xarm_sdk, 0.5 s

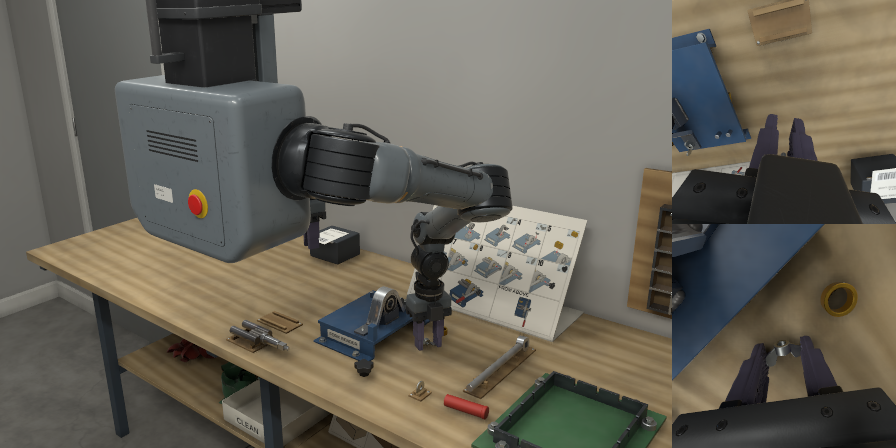R 486 -107 7, 0 0 -100, 85 -53 0, 37. L 462 242 186, 0 -1 -100, 37 93 -1, 16. Base. Camera -702 -908 818, 70 63 -34, 67 -75 -3
right.set_servo_cartesian([485.7, -107.1, 7.1, -179.9, 0.0, 58.3])
right.set_gripper_position(332)
left.set_servo_cartesian([462.2, 242.5, 185.9, -179.6, 0.0, 158.2])
left.set_gripper_position(148)
base.move(0.0, 0.0, 0.0)

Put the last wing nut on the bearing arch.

right.set_servo_cartesian([483.1, -104.6, 34.0, -178.8, -1.3, 52.7])
right.set_gripper_position(273)
left.set_servo_cartesian([462.1, 242.5, 186.0, -179.6, 0.0, 158.2])
base.move(-0.1, 0.0, 0.0)
